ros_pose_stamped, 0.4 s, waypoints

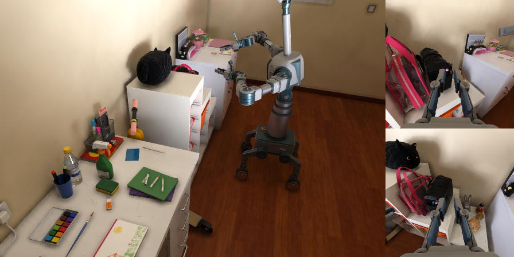R 557 -144 287, 92 25 -29, 26 -96 0, 19. L 539 77 197, 84 -53 -7, -54 -84 1, 19. Base. Camera 260 2059 1053, 18 -80 -58, -97 -25 4
right_pose: {position: {x: 0.5566, y: -0.1441, z: 0.2865}, orientation: {x: -0.797, y: -0.106, z: -0.589, w: 0.080}}
right_gripper: {position: 0.0194}
left_pose: {position: {x: 0.5389, y: 0.0773, z: 0.1966}, orientation: {x: 0.704, y: -0.200, z: 0.653, w: 0.194}}
left_gripper: {position: 0.0193}
base: {forward: 0.0000, left: 0.0000, turn_left: 0.000}

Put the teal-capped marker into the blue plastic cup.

right_pose: {position: {x: 0.5567, y: -0.1448, z: 0.2862}, orientation: {x: -0.797, y: -0.106, z: -0.589, w: 0.081}}
left_pose: {position: {x: 0.6355, y: 0.0336, z: 0.0890}, orientation: {x: 0.700, y: -0.252, z: 0.661, w: 0.097}}
base: {forward: 0.0000, left: -0.0003, turn_left: 0.000}
